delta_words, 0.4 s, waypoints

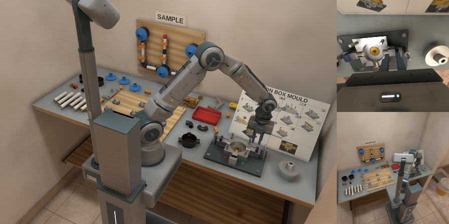R 458 911 1052, 1 100 -1, 91 -1 -42, 19. Base. Camera 1868, 2 58 81, 100 -4 0

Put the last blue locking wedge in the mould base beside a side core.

R left 96 up 5 away 126 tipaway 0 B500500500
